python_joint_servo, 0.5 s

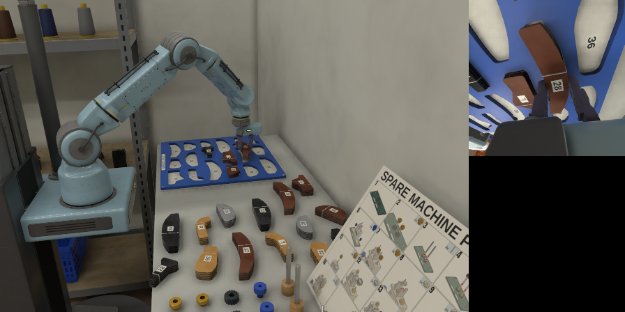R joints -17 49 17 86 -32 54 -65, 583 264 828, 0 0 -100, 100 1 0, 30. Torso joints 469. Base. Camera 350 -1164 1367, 13 92 -37, 99 -15 -3
arm.servo_j([-0.290, 0.863, 0.290, 1.508, -0.554, 0.951, -1.142])
arm.gripper.move(0.030)
torso.move(0.469)
base.move(0.000, 0.000, 0.000)

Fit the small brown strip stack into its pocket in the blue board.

arm.servo_j([-0.288, 0.888, 0.287, 1.519, -0.549, 0.901, -1.121])
arm.gripper.move(0.020)
